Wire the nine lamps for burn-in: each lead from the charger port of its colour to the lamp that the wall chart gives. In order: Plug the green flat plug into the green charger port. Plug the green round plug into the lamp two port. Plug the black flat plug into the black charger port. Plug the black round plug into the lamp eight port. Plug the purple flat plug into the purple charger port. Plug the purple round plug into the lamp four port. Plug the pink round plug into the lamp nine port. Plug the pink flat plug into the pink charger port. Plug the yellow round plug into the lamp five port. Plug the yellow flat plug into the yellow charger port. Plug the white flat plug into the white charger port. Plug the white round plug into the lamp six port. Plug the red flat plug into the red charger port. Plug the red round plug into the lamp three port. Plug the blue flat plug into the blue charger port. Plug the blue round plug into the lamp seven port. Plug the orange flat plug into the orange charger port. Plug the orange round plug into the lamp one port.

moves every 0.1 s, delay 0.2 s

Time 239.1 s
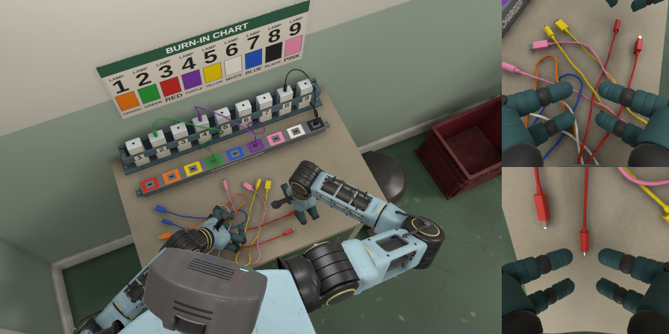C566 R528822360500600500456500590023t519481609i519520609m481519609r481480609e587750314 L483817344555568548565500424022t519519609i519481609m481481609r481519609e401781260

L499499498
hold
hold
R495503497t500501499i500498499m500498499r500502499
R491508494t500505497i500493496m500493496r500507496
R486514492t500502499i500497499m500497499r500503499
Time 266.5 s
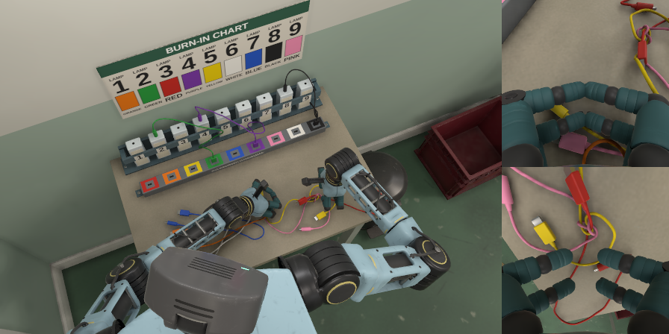C566 R550820370496600503492497600022t519481609i519519609m481519609r481481609e588753303 L508826370555568549568498427000t519506608i519494608m481494608r481506608e425768292

R475477498526538523500 L435471480510483489500i500492501e448526444
R470477500530538524500 L427475478511482490500m500496500r500504500e451522436
R469477503532537525500 L423478477511481491500e457516431
R471474507533533528500 L421480475511481492500i500499500e464511427
R474472510533529531500 L421482474511481494500e471505425
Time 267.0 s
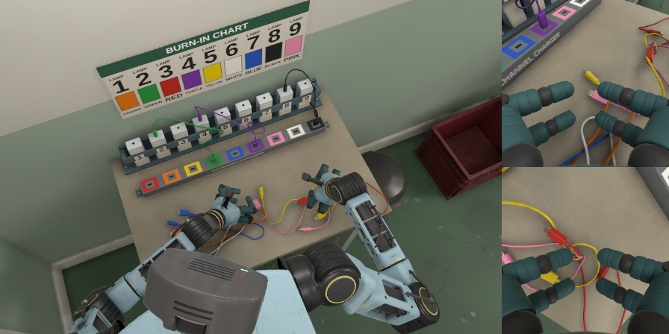C566 R540811370477589540542472586022t519481609i519519609m481519609r481481609e582762280 L485814364551554567582495443021t519519609i519482609m481482609r481518609e405777275

R480470514531523534500 L421483472511481495500e477500425
R486470516529517537500 L421484472511481496500
R493471517527512538500 L421485471511481497500
R497473517525510537500 L423485470510481498500
R500477515520508531500 L424486469510481498500
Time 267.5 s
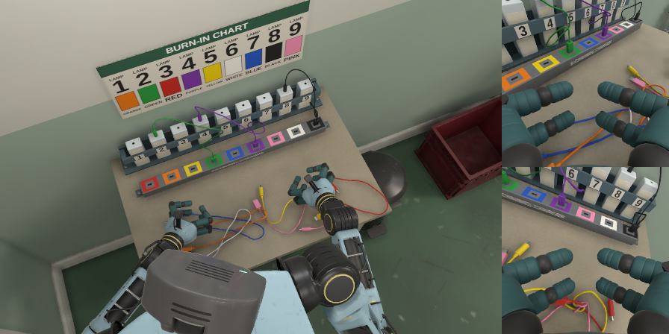C566 R530799377466549580581473551022t519481609i519519609m481519609r481481609e563769258 L452807353535539585593494465022t519519609i519481609m481481609r481519609e393779246

R500481512516507526500 L424486469510481499500
R498486509512505519500 L424486468509481500500
R497491505508504513500 L423486467509481501500
R497495503505502507500 L423486467508480502500
L423486466508480502500
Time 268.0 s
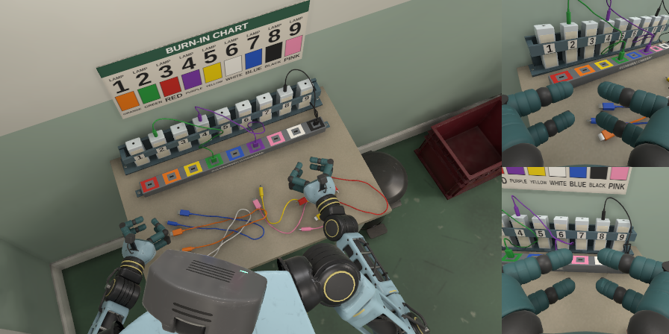C566 R530790382462513592592497538022t519481609i519519609m481519609r481481609e578761264 L421800341513527595599494488022t519519609i519481609m481481609r481519609e394773218

L423485466508479503500
L423485465507480503500
L423484466507480503500
L424484466506480503500
L429485469506482503500
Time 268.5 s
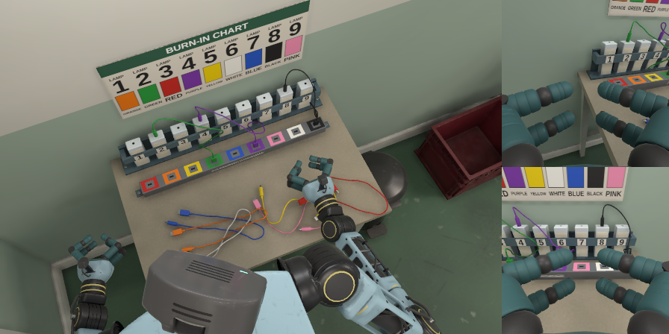C566 R529789383463509592593499537022t519481609i519519609m481519609r481481609e581759267 L390794328488517598599496513022t519519609i519481609m481481609r481519609e406767202

L437486473505484503500
L451489479504488503500
L465491486502491502500
L479495492
hold
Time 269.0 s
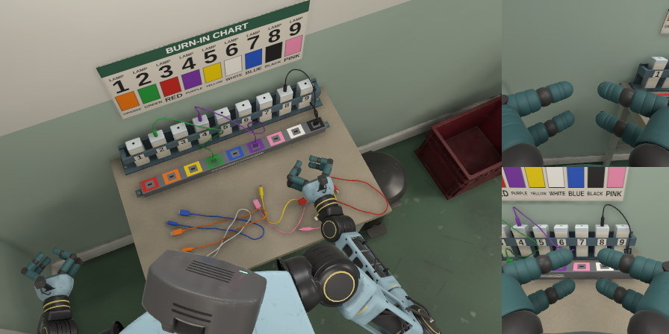C566 R529789383463509592593499537022t519481609i519519609m481519609r481481609e581759267 L364788317467510594594499533022t519519609i519481609m481481609r481519609e412765197

hold
hold
hold
hold
hold
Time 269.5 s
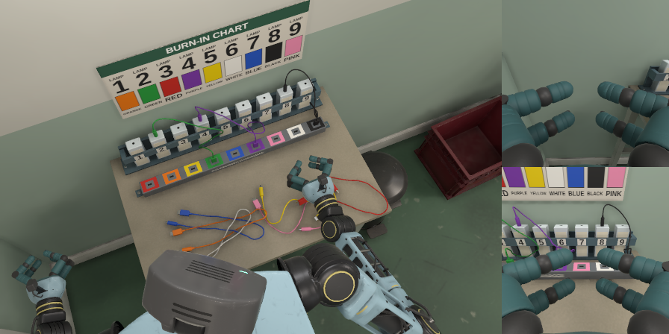C566 R529789383463509592593499537022t519481609i519519609m481519609r481481609e581759267 L360787315464510593593499536022t519519609i519481609m481481609r481519609e412765197

hold
L500500501
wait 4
R500500500 B500495500
B500486500
R502501501500500501500 B500475501
